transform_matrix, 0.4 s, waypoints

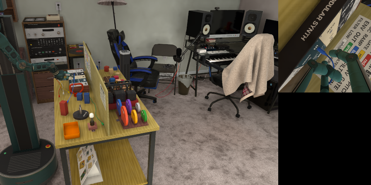R -204 493 917, -35 84 -42, -18 38 91, 32, tips 0 29 107, 19 11 152, -19 11 152. Base. Camera 1923 485 1792, -85 27 -45, 29 96 3
matrix: -0.918 -0.179 -0.354 -0.204 -0.396 0.375 0.838 0.493 -0.017 0.910 -0.415 0.917; gripper: 0.032; thumb: 0.000 0.029 0.107; index: 0.019 0.011 0.152; middle: -0.019 0.011 0.152
base: 0.000 0.000 0.000

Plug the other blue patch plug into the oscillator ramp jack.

matrix: -0.918 -0.178 -0.354 -0.186 -0.396 0.373 0.839 0.449 -0.017 0.911 -0.413 0.947; thumb: 0.000 0.030 0.106; middle: -0.019 0.010 0.152
